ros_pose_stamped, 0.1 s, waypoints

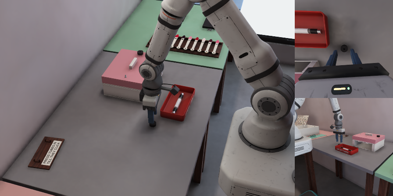R 469 -70 50, 0 -1 -100, -11 99 -1, 42. Base. Camera 119 924 992, 27 -73 -63, -94 -33 -2
pose: {position: {x: 0.4689, y: -0.0699, z: 0.0498}, orientation: {x: 0.055, y: -0.998, z: 0.003, w: 0.002}}
gripper: {position: 0.0418}
base: {forward: 0.0000, left: 0.0000, turn_left: 0.000}

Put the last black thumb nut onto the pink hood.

pose: {position: {x: 0.4682, y: -0.0692, z: 0.0444}, orientation: {x: 0.058, y: -0.998, z: 0.000, w: 0.002}}
base: {forward: 0.0001, left: 0.0000, turn_left: 0.000}
